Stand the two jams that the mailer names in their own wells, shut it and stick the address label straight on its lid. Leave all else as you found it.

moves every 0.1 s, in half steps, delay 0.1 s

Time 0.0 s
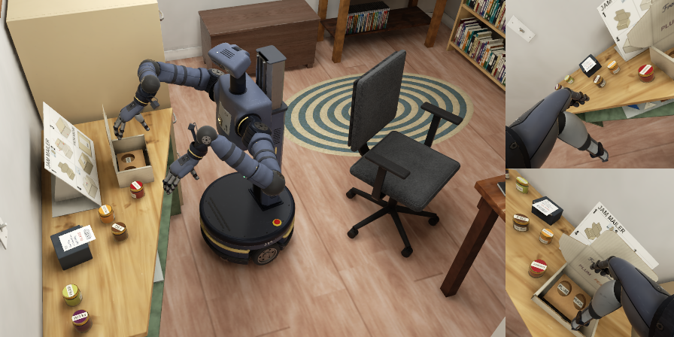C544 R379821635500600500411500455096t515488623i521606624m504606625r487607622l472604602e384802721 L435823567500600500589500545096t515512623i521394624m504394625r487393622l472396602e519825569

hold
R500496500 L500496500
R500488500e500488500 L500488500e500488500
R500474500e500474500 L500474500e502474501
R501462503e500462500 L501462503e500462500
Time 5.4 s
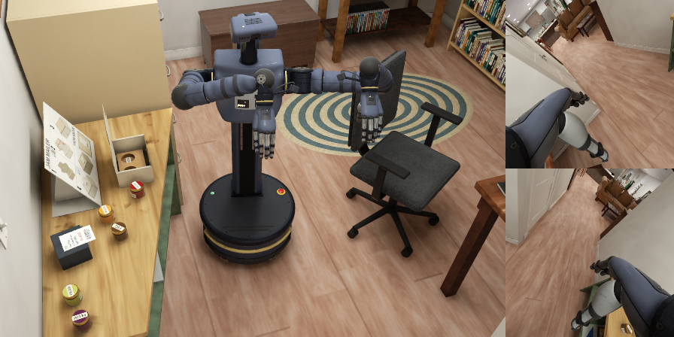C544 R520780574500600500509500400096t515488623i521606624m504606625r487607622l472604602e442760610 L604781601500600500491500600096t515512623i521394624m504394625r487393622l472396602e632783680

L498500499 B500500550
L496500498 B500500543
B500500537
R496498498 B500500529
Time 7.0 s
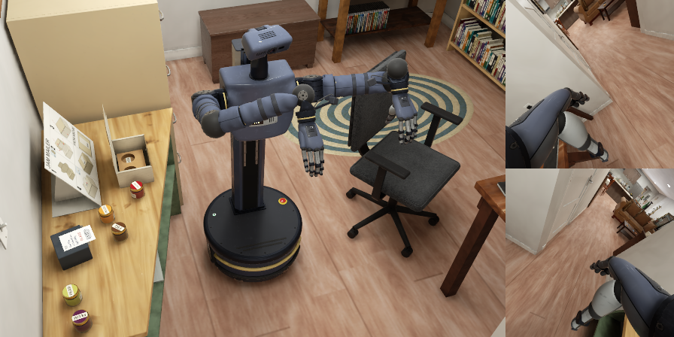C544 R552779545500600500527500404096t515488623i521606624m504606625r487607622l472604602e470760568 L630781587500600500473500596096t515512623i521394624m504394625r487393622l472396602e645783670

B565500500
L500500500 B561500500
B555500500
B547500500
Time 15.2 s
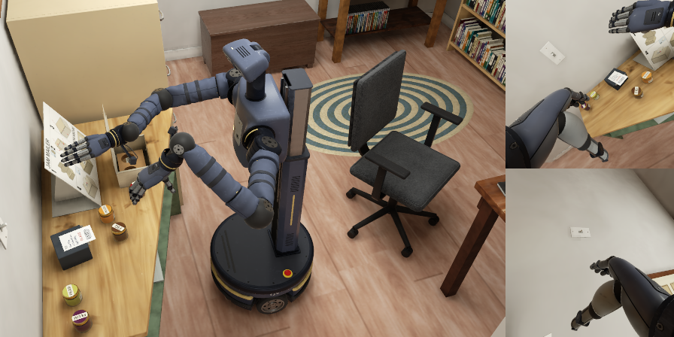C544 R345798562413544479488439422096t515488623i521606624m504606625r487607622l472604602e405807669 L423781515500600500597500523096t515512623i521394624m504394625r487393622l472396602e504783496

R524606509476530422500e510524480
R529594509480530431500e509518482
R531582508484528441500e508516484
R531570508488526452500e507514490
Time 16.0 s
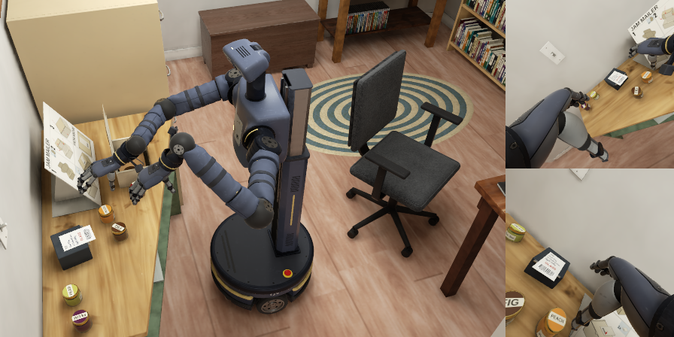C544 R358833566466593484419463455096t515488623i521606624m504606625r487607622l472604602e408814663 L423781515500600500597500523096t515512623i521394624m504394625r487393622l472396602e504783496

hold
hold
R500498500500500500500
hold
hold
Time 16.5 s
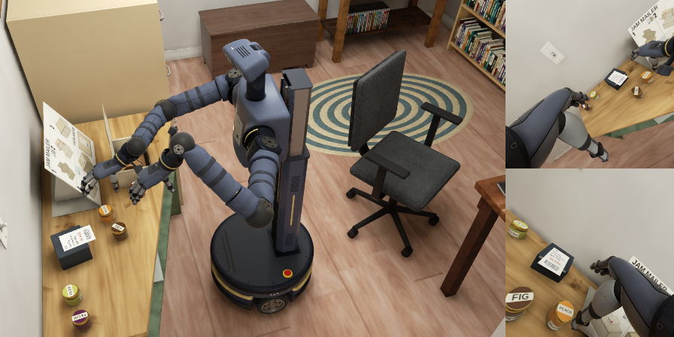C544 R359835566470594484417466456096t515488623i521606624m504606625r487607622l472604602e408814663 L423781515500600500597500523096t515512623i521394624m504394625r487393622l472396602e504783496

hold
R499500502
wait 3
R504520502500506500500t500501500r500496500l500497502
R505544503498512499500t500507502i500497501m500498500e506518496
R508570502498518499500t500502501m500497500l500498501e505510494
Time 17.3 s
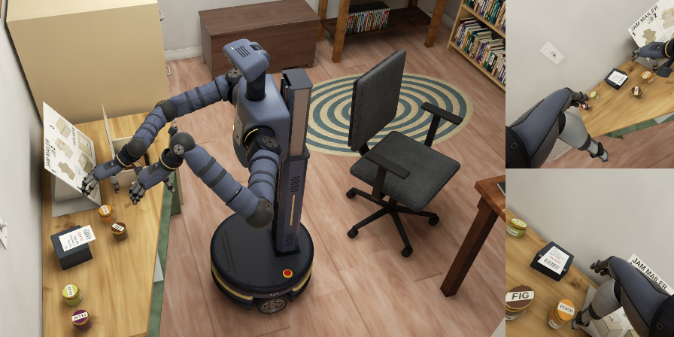C544 R359839566469594485415466460096t515490624i521605624m504606625r488603622l472602604e409816663 L423781515500600500597500523096t515512623i521394624m504394625r487393622l472396602e504783496

R508582502500520500500t500508502i500497501m500498500e503498490
R506570501499514502500t500499500m500498500e500490491
R500546500t500499500e498488495
R497522501500502500500 L502498501
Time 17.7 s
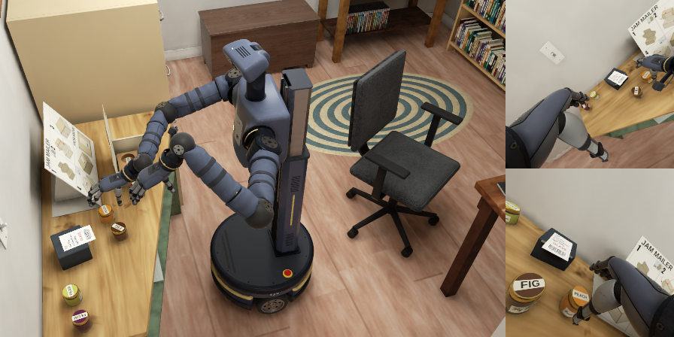C544 R360854566467594488412465469095t515493624i521602625m504603625r488603622l472600605e409815661 L423781514500600500597500523096t515512623i521394624m504394625r487393622l472396602e504783496

R499510502
hold
hold
hold
R497512501t500509500i500493500m500491500r500492500l500492504
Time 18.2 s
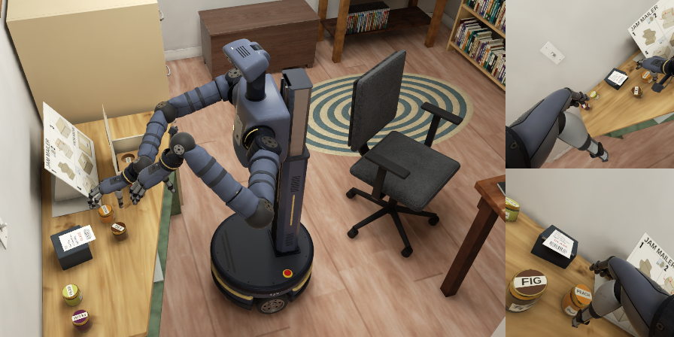C544 R360855567468594488411466469096t515491624i521602625m504603625r488603622l472600605e409815661 L423781515500600500597500523096t515512623i521394624m504394625r487393622l472396602e505783496

R496526500t500513500i500489500m500488500r500488500l500489504
R496536500t500511500i500490500m500488500r500488500l500488503
R496536500t500511500i500490500m500488500r500488500l500488501
R496532500501500498500t500513500i500489500m500488500r500488500
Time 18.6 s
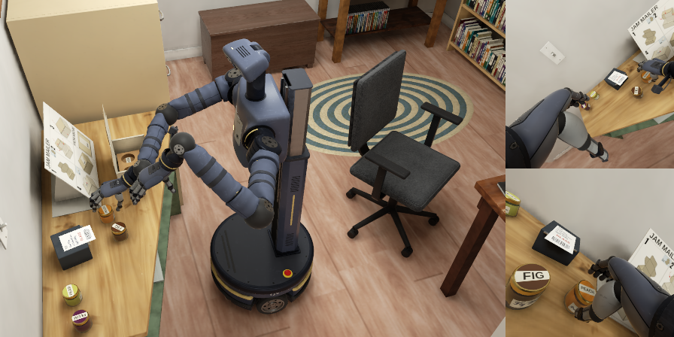C544 R359863567468594488411466469064t515507625i521587626m504586625r488586622l473581611e410819660 L423781515500600500597500523096t515512623i521394624m504394625r487393622l472396602e505783496

R498522499t500512500i500490500m500488500r500488500l500495498
R498512499t500510500i500490500m500495500r500489500l500500499
R501506498t500501500i500500499m500499500r500498500 L500500500
Rt501510499i500497499m500497499r500501500
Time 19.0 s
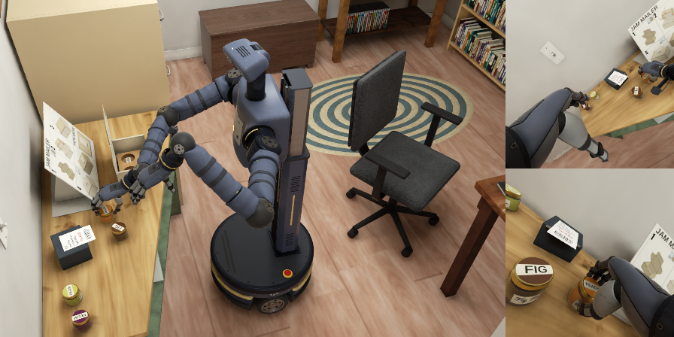C544 R358864567468594489411466469054t515513625i521581626m504582626r488575622l473579609e411820660 L423781515500600500597500523096t515512623i521394624m504394625r487393622l472396602e504783496

Rt501518497i500492499m500494499
R500504500t502520496i500490499
Rt502521496i499487499m501490498r500499500l500499500
Rm501489498r500497500l500497500
hold
R502498501 L496502498t500497501i500503501m500504500r500504500l500503501
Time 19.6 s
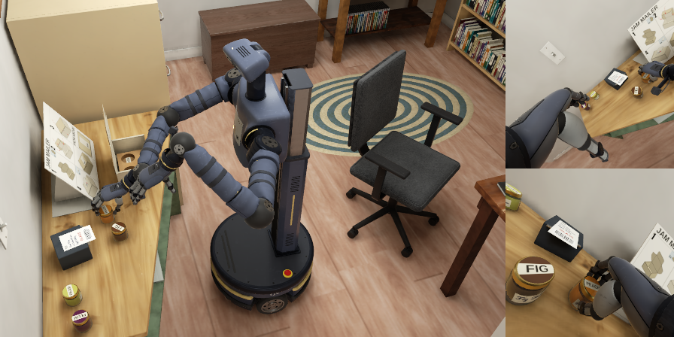C544 R359865566469594489411467469051t515515624i521581625m504583625r487576622l473577609e411820659 L423781515500600500597500523096t515512623i521394624m504394625r487393622l472396602e505783496

R513482504r500497499e492486507 L486516487499498502500t500495501m500501500
R529460509 L473532474498494504500t500497501m500503500l500501501
R557442525501498503500 L458550458497490507500t500493502i500505501m500503500
R583436540 L448564446496486509500t500501500i500501500m500502500l501502501
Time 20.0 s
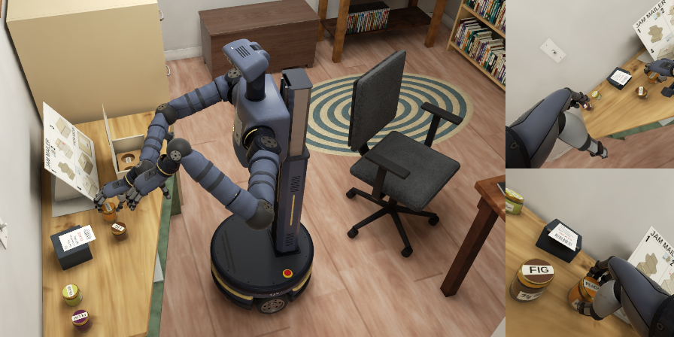C544 R365858569468594489411466468051t516515624i521580625m504582625r487574621l473576609e408817664 L417788509497600499596503526095t515507624i521399626m504397625r488397622l472397603e505785496

R590438557e480482555 L439574442495486511500l500501500
R583440571e480478564 L435576438494486513500
R564442588t500522496e482478574 L435578436495486511500l500501501
R546444602501502498500e486480584 L435578438493484510500
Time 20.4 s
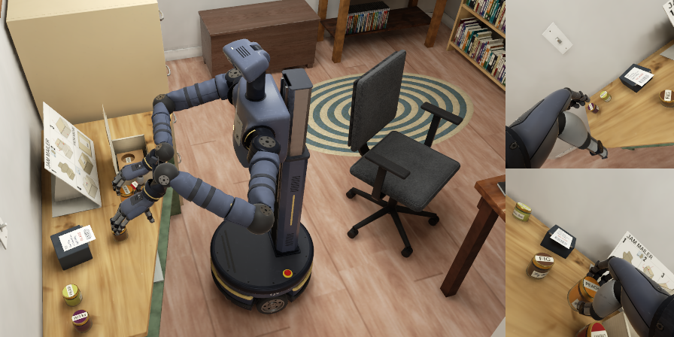C544 R382846583467594488412465468051t516515624i521580625m504581625r487574621l473576609e405813677 L404804495491599495593510536096t515509624i521398625m504398625r488397622l472399604e504789496

R525450614501504498500e491480593 L435578438492484512500
R508460622501506498500e497484607 L435578438494486513500l500499499
R494474624501506498500e507486614 L437578437494486513500
R485484624501508498500e517486617 L435576436494484513500
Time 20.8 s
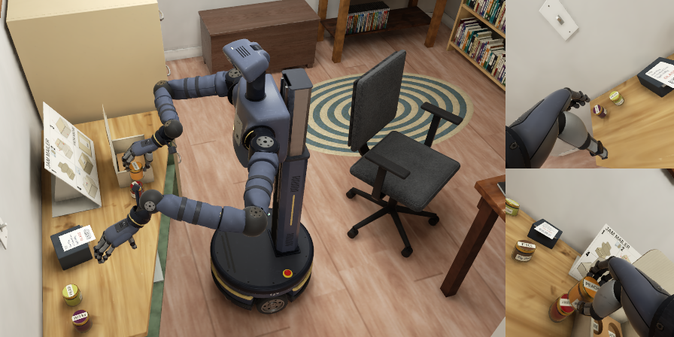C544 R385838608468594489411466471051t516515624i521580625m504581625r487574621l473576609e404810699 L390820482484598490587519545096t515509624i521398625m504398625r488397622l473401605e498793496

R472494624501510498500e528490622 L435578436494484513500
R458502620501510498500e538492620 L435578438494486513500
R444512613503508499500e546494613 L435578438493486510500
R435520602502508501500t499522496e548498594 L435576438493484510500
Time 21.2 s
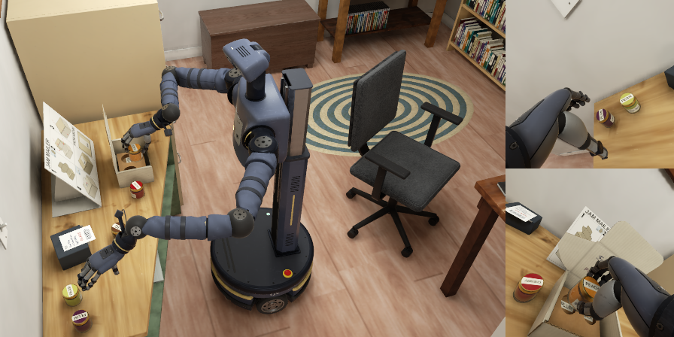C544 R377838633468594492409467476051t516515624i521580625m504581625r487574621l473576609e412809724 L376837468479596484580527553096t515509624i521398625m504398625r488397622l473402605e486798499

R434540586500508500500e545508573 L437578441495486511500
R443558568500508500500e537514553 L445574449495488511500
R462558542 L462560464496490509500
R482544518 L477540478
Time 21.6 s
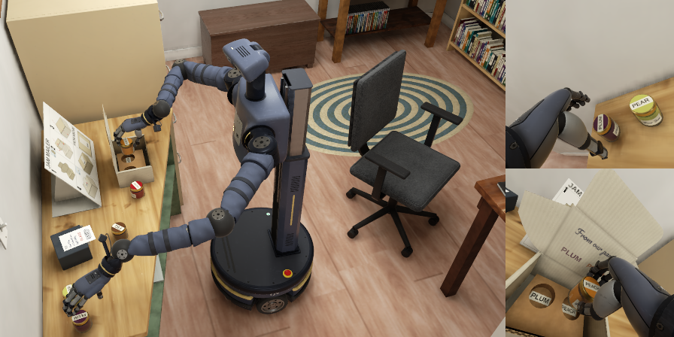C544 R365849648468594493408467481051t515515624i521580625m504581625r487574621l473576609e419811736 L365852457475594479573533559096t515509624i521398625m504398625r488397622l473402605e472805505

R495524506 L490520489
R499508502 L497508496
R501502503 L497502501
R502500501
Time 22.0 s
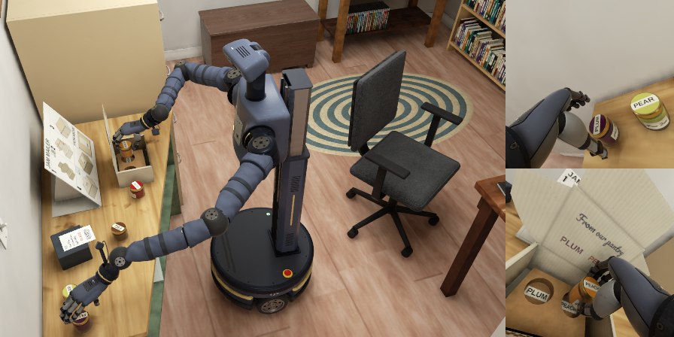C544 R364852649467594493408467481051t515515624i521580625m504581625r487574621l473576609e420813736 L363855456474594479573534560096t515509624i521398625m504398625r488397622l473402605e469807507

hold
hold
L503498499
R501498498
R500504500 L500506500t500491500i500509500m500508500r500508500l500509504
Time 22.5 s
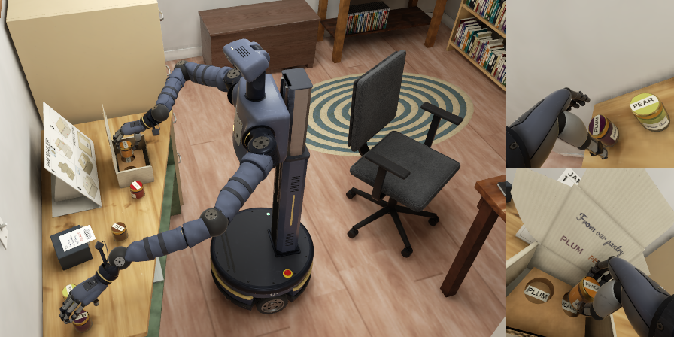C544 R364852649467594493408467481051t515515624i521580625m504581625r487574621l473576609e420813736 L363855456474594478573534560096t515509624i521398625m504398625r488397622l473402605e469807507

R497514501498500499500 L496518500t500487500i500513500m500512500r500512500l500512504
R496520503 L495530497t500489500i500512500m500512500r500512500l500512503
R496520503 L493536497497498501500t500489500i500511500m500512500r500512500l499511500
R499518502 L495536497t500487500i500512500m500512500r500512500
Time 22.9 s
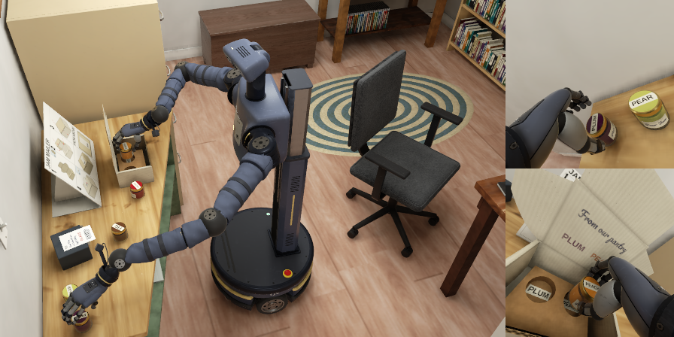C544 R363856649468594493407467481051t515515624i521580625m504581625r487574621l473576609e421814736 L362860455474594478572534560067t515495625i521413625m504412625r488412622l473418611e466810509

R500516500 L496528498500500500500t500488500i500512500m500512500r500512500l499503498
R500516500 L498516499t500489500i500510500m500511500r500511500l500501499
R502518501 L500512500t500499500i500501500m500501500r500505500
R500518500 Lt501490499i500504499m500503499
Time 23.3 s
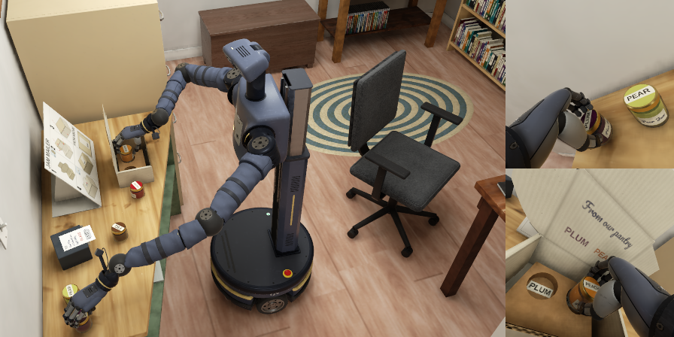C544 R363859649468594493408467481051t515515624i521580625m504581625r487574621l473576609e421816736 L362863455473594478572535560052t515487625i521421626m504419626r488425622l472422609e464811511

R499518497 Lt501482497i499509498m500505498
R499512497 Lt501480496i499511498m500507498r500503499
Lt501479496i499513498m501510498l500502500
L501506498l500503500
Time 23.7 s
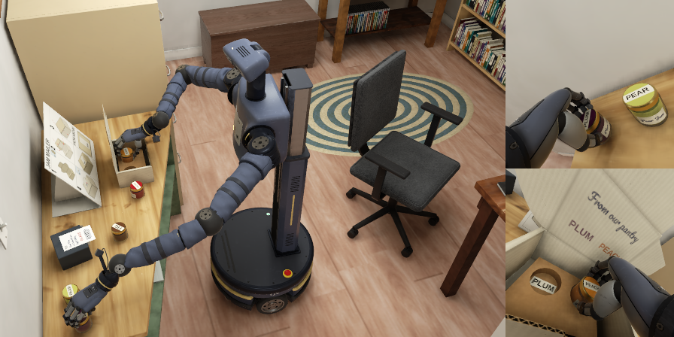C544 R363863649468594493408467481051t515515624i521580625m504582625r487574621l473576609e421818736 L362864455474594478572535560051t516485624i521421625m503418625r487425621l473423609e464811511

hold
Lt500480497
R500502500t500511498i500494499m501495499r500500501 L503496508
R502502501t499500500i500499500m500499500r500499500 L508478524
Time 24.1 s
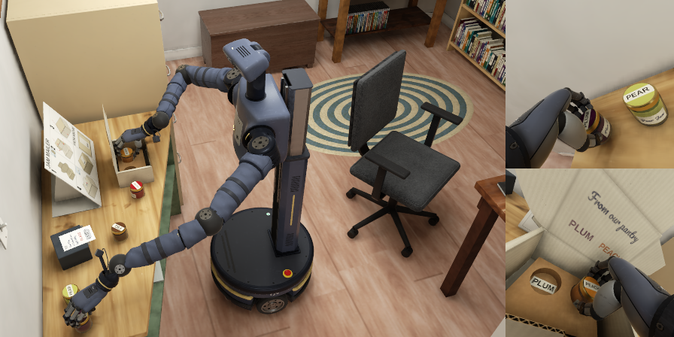C544 R363863649468594493408467481051t515514624i521580625m504582625r487574621l473576609e421818736 L362864455474594478572534560050t516485624i521422625m504419625r487425621l473425609e465811510

R504496502t500499500i500502500m500501500r500501500l500502500 L513462551e551476467
R505486503t500498500i500503500m500503500r500503499l500503500 L521452581499502502500t500478496e560472462
R507470503t500497500i500504500m500504500r500505500l500505500 L526454608500504500500
R509454504t500493500i500505500m500506500r500511500l500510500e498474513 L525462619500506500500
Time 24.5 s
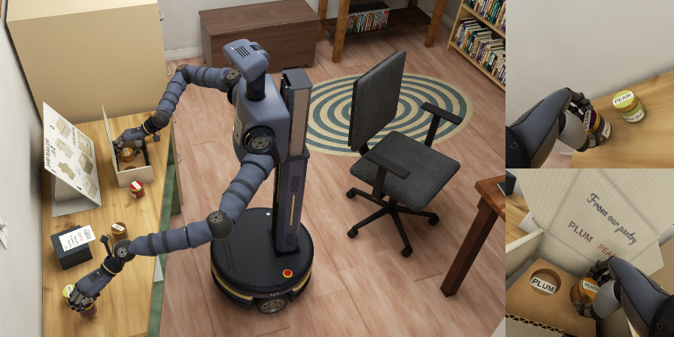C544 R364860649468594493407467481057t515512624i521583625m504585625r487577621l473580609e422816737 L366856471473594478573535559050t515486624i521423625m504420625r487426621l473425609e476807503

R513438506500498500500t500495500i500503500m500503500e498462513 L523470622
R516424503500494500500m501500500 L523474622501504498500
R519408502502488496500m500498500l500502500 L520474625503504499500
R521394501503478495500l500501500 L516476623501506498500
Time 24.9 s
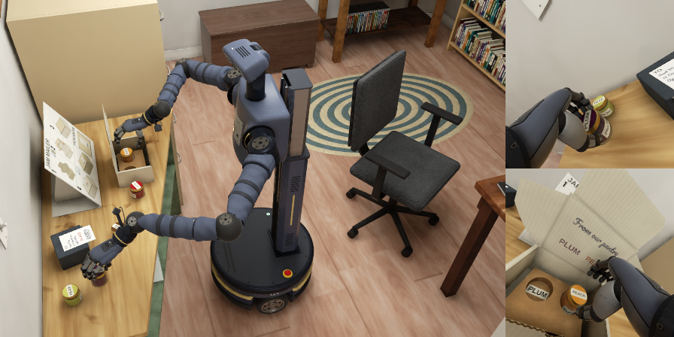C544 R367844650469595492408468477065t515507624i521586625m504587625r487586621l472589609e422808740 L370850497472594479575535557050t515486624i521423625m504420625r487426621l473425609e481806501

R518386500503476495500t500501500 L514478624500506500500e481496507
R515384496503482495500 L511478625500504500500e467494513
R511382492 L510476627501504498500e461498517
R503382488500500500500 L509476624501506498500e454500522
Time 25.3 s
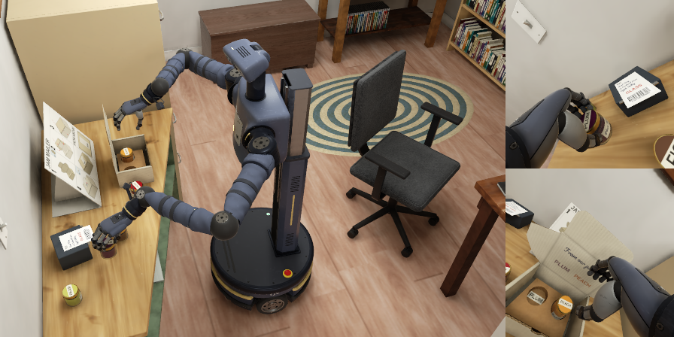C544 R371816649473596489411471465064t515507624i521586625m504586625r487586621l472589609e422797741 L373845526471594480577535554050t515486624i521423625m504420625r487426621l473425609e475806504

R488386483498512504500 L509476624e447502528
R469392481497526507500 L511476625501504498500e439498535
R447410477496524505500 L511476625501504498500
R426438473e470466443 L512478623500504500500
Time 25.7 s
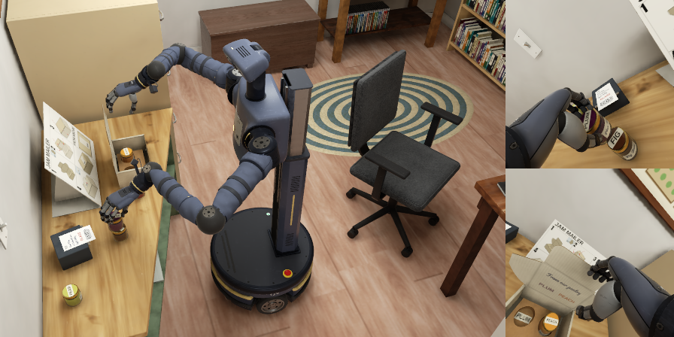C544 R365797645469595491408468478064t515507624i521586625m504586625r487586621l472589609e414787731 L375841549471594481578535552050t515486624i521423625m504420625r487426621l473425609e463806511

R424466477500498500500e480480459 L514478624500504500500
R442486483503488499500 L516476623500504500500
R464496492503486499500 L516476623498504499500e430498571
R484500497500492500500 L516478623499504497500e431492580
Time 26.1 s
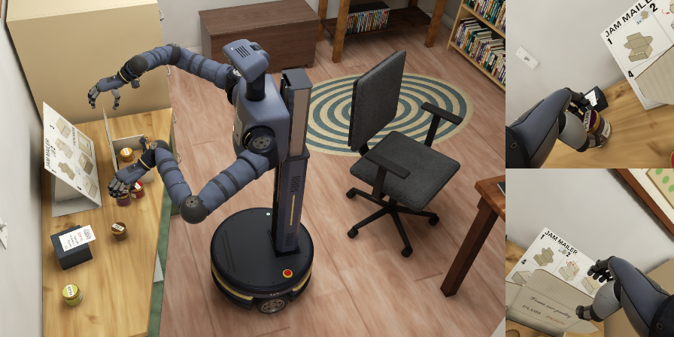C544 R352792641471595491409470472064t515507624i521586625m504586625r487586621l472589609e411784724 L378837575470594481579535550050t515486624i521423625m504420625r487426621l473425609e448806524

R494500499 L514482624501504498500e434492586
L512484623500506500500e441494591
L506488622500506500500e446490598
L497494623500506500500e452474605
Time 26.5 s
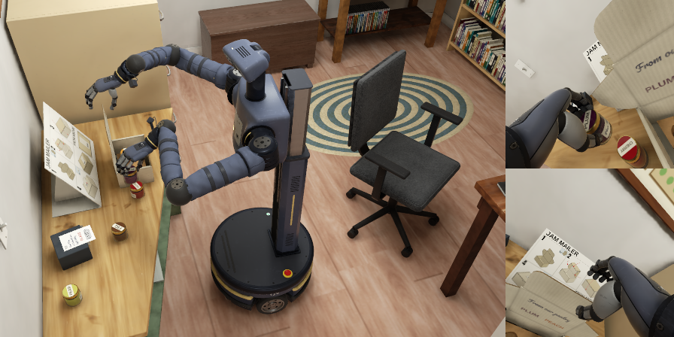C544 R351792641471595490409469471064t515507624i521586625m504586625r487586621l472589609e411785724 L380833601470594482581535547050t515486624i521423625m504420625r487426621l473425609e435804544

L482508620500508500500e461482603
L468524613500510500500e472496595
L459548594500512500500
L454570569502510501500
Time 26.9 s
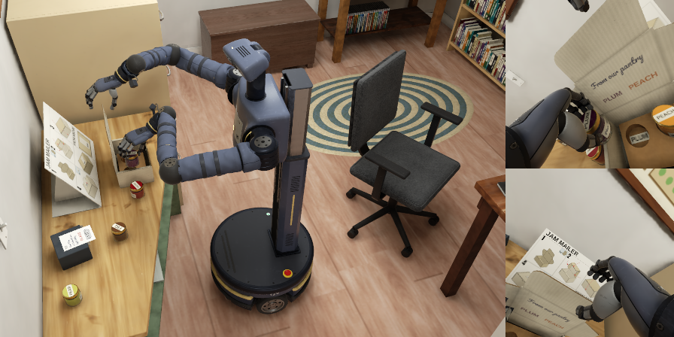C544 R351793641471595490409469471064t515507624i521586625m504586625r487586621l472589609e411785724 L374839625469594484584535541050t515486624i521423625m504420625r487426621l473425609e429803564

L463576540502508501500
L480562519
L491538505
L498518499
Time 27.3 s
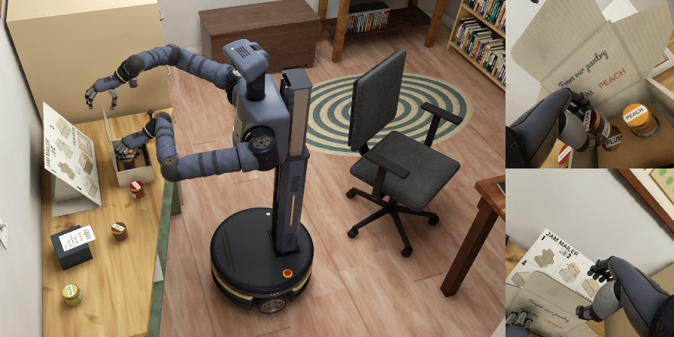C544 R351793641471595490409469471064t515507624i521586625m504586625r487586621l472589609e411785724 L369852631469594485586535538050t515486624i521423625m504420625r487426621l473425609e429810570

Lt499478496i499510499r501502500
L500500500
R502500501 L500498500500502500500
L500498500
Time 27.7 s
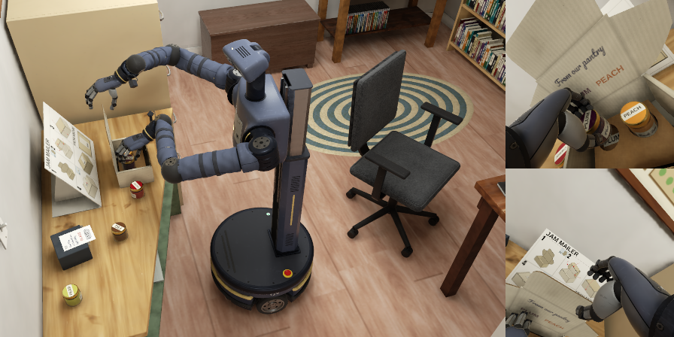C544 R351793641471595490409469471064t515507624i521586625m504586625r487586621l472589609e411785724 L369853631469594486586535538050t514486624i521423625m504420625r488426621l473425609e429811570

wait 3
R501500498
hold
R503500499
hold
hold
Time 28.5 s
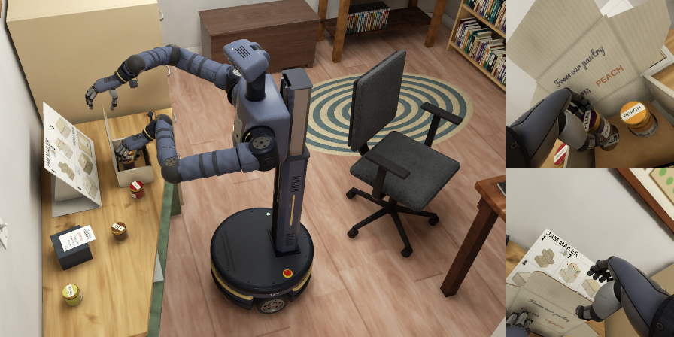C544 R351793641471595490409469471064t515507624i521586625m504586625r487586621l472589609e411785724 L369853631468594486586535538050t514486624i521423625m504420625r488426621l473425609e429811570

R500498500 L500504500
L500510500t501478496
hold
hold
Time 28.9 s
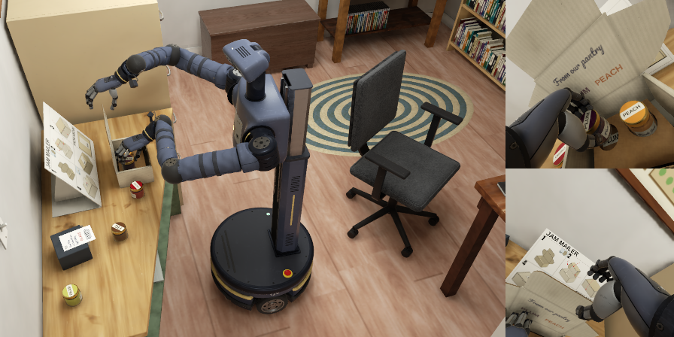C544 R351793641471595490409469471064t515507624i521586625m504586625r487586621l472589609e411785724 L369854631469594486586535538050t515486624i521423625m504420625r488426621l473425609e429812570

hold
hold
R503514499t500505500i500496500m500496500r500495500l500498500 L502508501502500501500
R503528499t500512500i500488500m500488500r500488500l500490500 L500516500504500502500
R502536501t500512500i500488500m500488500r500488500l500490500 L500520500
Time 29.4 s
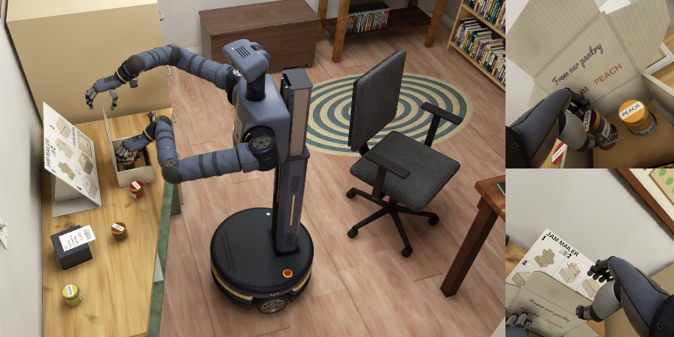C544 R352794641471595490409469471059t515510624i521584625m504584626r487583621l473587610e411786725 L369855631468594487586535538050t515486624i521423625m504420625r488426621l473425609e430813570

R502534501t500511500i500488500m500488500r500488500l500490499 L500518500
R502530501t500510500i500489500m500489500r500490500l500490500 L502518501
R502526501t500508500i500495500m500494500r500496500l500490500 L502518501
Rt500503500i500496500m500496500r500496500l500495500 L500518500
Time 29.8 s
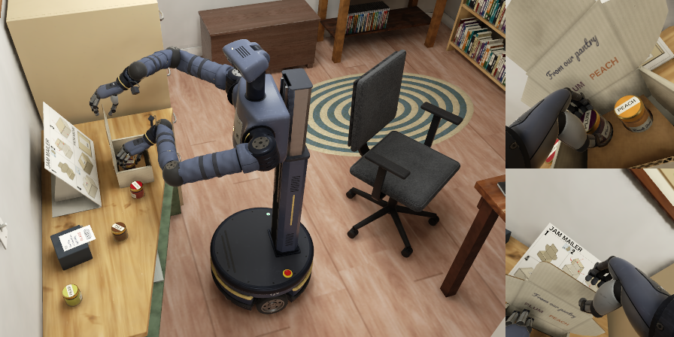C544 R352801641471595490409469471029t515524624i521568626m504568626r487568621l472572609e412790726 L369859631468594487586535538050t515486624i521423625m504420625r488426621l473425609e430816570

R500506500i500499500l500497500 L500516500e506522501
Rt500504499i500495499m500497499 L500508500
Rt500502500i500499500m500499500
Rt501506499i499496499m500498499
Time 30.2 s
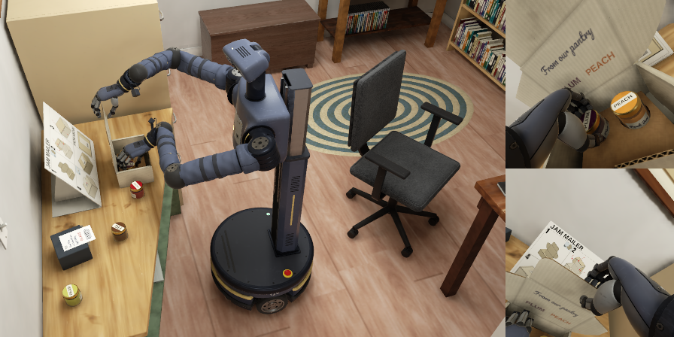C544 R352803641471595490409469471021t515528624i521564625m504565625r487566621l472568609e412790726 L368862632468594487586535538050t515486624i521423625m504420625r488426621l473425609e431818570

Rt500500501i500501500m500501500 Lt502478496r500502500
Rt500499500
hold
Rt500505500i500496500m500496500r500496500l500495500 L503504499t501489499i500505500m500504500r500501500
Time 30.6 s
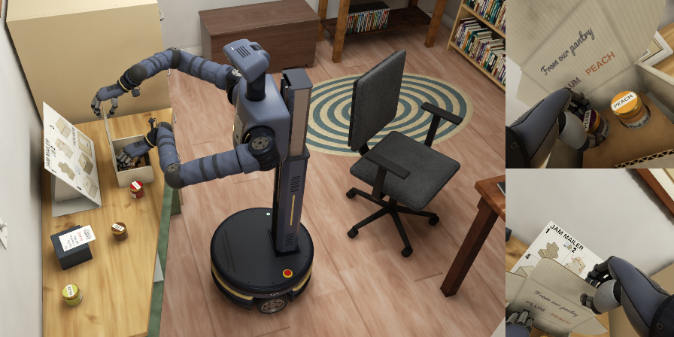C544 R352803641471595490409469471021t515529624i521565625m504565625r487566621l472568609e412790726 L368862632468594487586535538050t515486624i521423625m504420625r488426622l473425609e431818570

Rt500504500i500496500 L504504500t499500500i500501500m500501500r501500500
Rt500504500i500496500m500495500r500495500l500494500 L504498502t499502500i500499500m500499500r500498500l500498500
Rt500504500i500496500m500495500r500495500l500494500 L504490502t499503500i500498500m500498500r500497500l500497500
Rt500504500i500496500m500495500r500495500l500494500 L505472503t500503500i500497500m500497500r500496500l500495500
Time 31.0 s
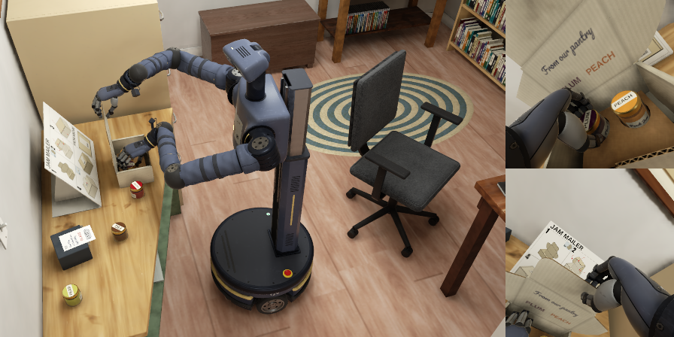C544 R352803641471595490409469471009t515534624i521559625m504559625r487559621l472560610e412790726 L369861632468594487586535538055t515488624i521420626m504417626r488423622l472423609e431818570

Rt500504500i500496500m500495500r500495500l500494500 L510454503t500506500i500492500m500494500r500490500l500489500
Rt500504500i500496500m500495500r500495500l500494500 L518440495t500505500i500494500m500496500l500490500
Rt500501500i500496500m500495500r500495500l501499500 L527432480503500499500t500503500m500499500e496468471
Rt500499500i500495500m500495500r500496500 L537432456l500497500e502470445
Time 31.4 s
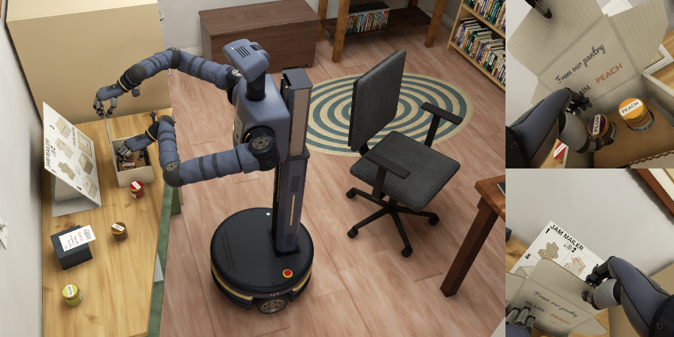C544 R352803641471595490409469471003t515536625i521555625m504553625r487554622l472555610e412790726 L373849630468594488586534538065t515493625i521414626m504413626r488414622l472412609e430813567

R501500498502500501500t500503499i500498500m501500500r500496500l501498499 L545438429505502498500t500499500e512476415
Rt500509497i499498499m500499499r501499499l500498499 L547448407509504495500t500499500e526484390
Rt501516495i499496497m500498498r501497499 L542456394514504494500e540488379
Rt502519493i499494497m500496498 L530462386518506491500e556492374
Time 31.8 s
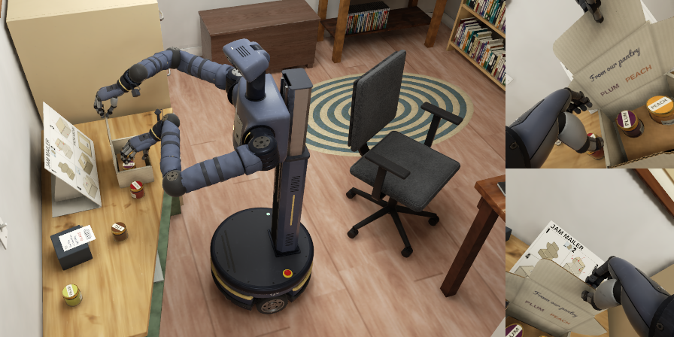C544 R352803641471595491409469471000t515537624i521552625m504552625r488553622l472555609e412790726 L382838613470595495587530539064t515493624i521414626m504414626r488414622l472411609e435809546

Rr500497499 L512462384522510491500e572490368
Rt502517494r500496498 L486454391530512488500
Rl501498499 L457444409539514483500
L437438447544516483500
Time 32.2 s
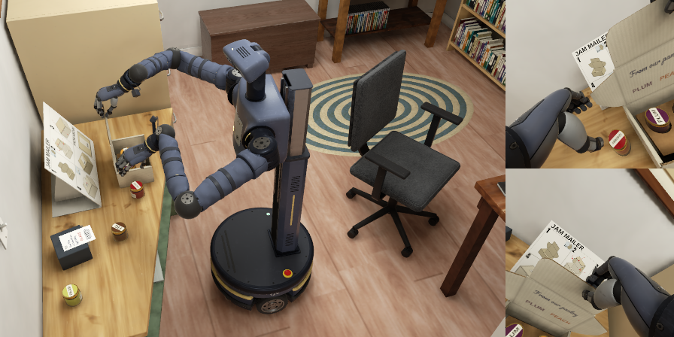C544 R352803641471595491409469471000t515538624i520552624m504552625r487552622l472555609e412790726 L380828592479596518593513535064t515493624i521414626m504414626r488414622l472411609e450807522

L427436496543516485500
L434446526535512488500
L451464532524508492500
L474482523515504496500
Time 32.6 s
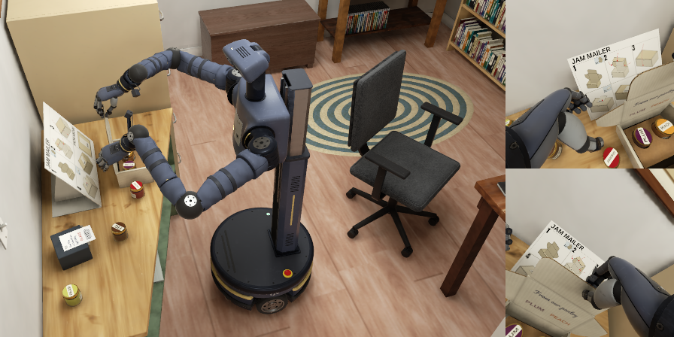C544 R352803641471595491409469471000t515538624i520552624m504552625r487552622l472555609e412790726 L367817595491590544596496527064t515493624i521414626m504414626r488414622l472411609e447805526

L491492509
L499498502
L500500500500500500500
hold
